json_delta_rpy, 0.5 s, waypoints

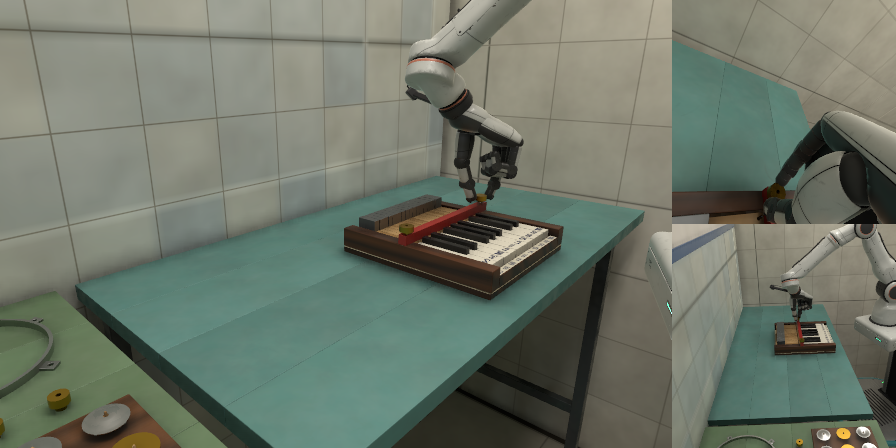R 467 -258 94, -2 -4 -100, -76 -65 4, 9, tips 24 44 177, 22 85 178, 10 63 98, -14 59 89, -30 58 80. Base. Camera 346 758 350, 39 -86 -31, -91 -41 -1

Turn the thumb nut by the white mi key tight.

{"arm": {"position": {"x": 1.3, "y": -0.8, "z": 0.8}, "rotation": {"roll": 0.0, "pitch": -0.1, "yaw": 0.0}, "grip": 0.08, "thumb": {"thumb_x": -16.6, "thumb_y": -0.2, "thumb_z": -0.3}, "index": {"index_x": 13.8, "index_y": 0.9, "index_z": -0.1}, "middle": {"middle_x": 0.0, "middle_y": 0.0, "middle_z": -0.6}, "ring": {"ring_x": 0.0, "ring_y": 0.0, "ring_z": 0.1}, "little": {"little_x": 0.4, "little_y": 0.1, "little_z": 0.0}}, "base": {"forward": 0.0, "left": 0.2, "turn_left": 0.0}}
